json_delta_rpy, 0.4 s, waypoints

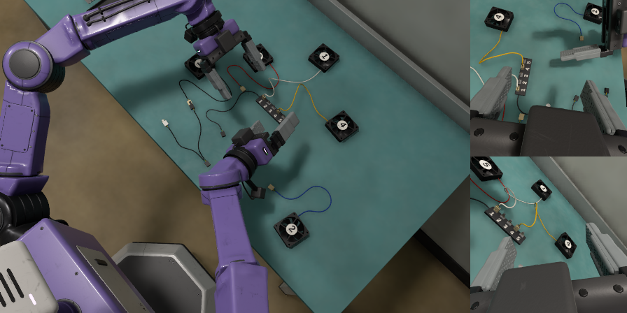R 592 36 117, 92 19 -34, 39 -55 74, 94. L 607 155 144, 0 -77 -64, -100 1 0, 94. Camera 299 -161 921, 21 24 -95, 73 -68 -1

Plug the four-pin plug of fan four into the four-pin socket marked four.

{"right": {"position": {"x": -0.4, "y": -0.7, "z": -0.2}}, "left": {"position": {"x": -2.8, "y": -1.2, "z": 0.9}, "rotation": {"roll": 0.0, "pitch": 0.1, "yaw": -0.1}}}
